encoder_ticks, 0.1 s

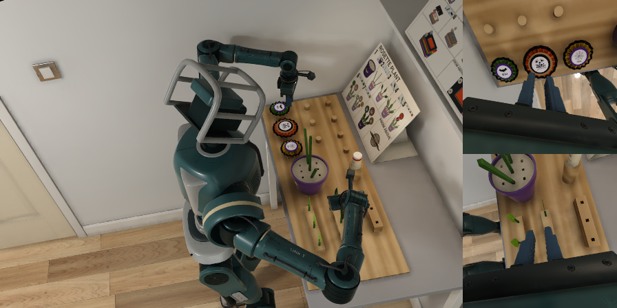R joints 85 45 -99 112 98 -46 -29, 413 -44 190, 1 59 -81, 100 -2 0, 18. L joints 65 91 -71 111 88 -84 -5, 353 452 201, 0 0 -100, -43 -90 0, 18. Torso joints 466. Base. Camera 49 -960 1609, 2 65 -76, 98 -15 -10
3011,2557,919,3321,3165,1522,1721,18,2787,3080,1238,3315,3048,1093,1997,18,466,0,0,2048

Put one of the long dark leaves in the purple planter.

2976,2590,921,3271,3225,1528,1596,18,2787,3080,1239,3314,3049,1091,1996,18,465,0,0,2048
